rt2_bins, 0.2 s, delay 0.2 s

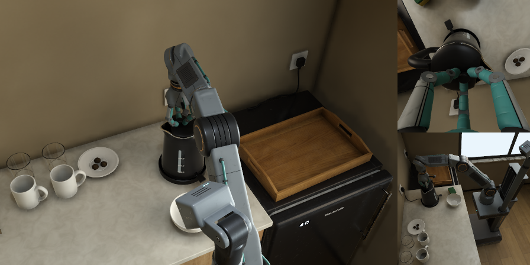R 642 -71 236, 0 0 -100, 68 73 -1, 16, tips 0 -16 145, 14 8 145, -13 8 145. Camera -359 382 1267, 63 -33 -70, -44 -90 3

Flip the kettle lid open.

0 128 128 131 136 124 128 254 128 128 128 128 128 128 128 128 128
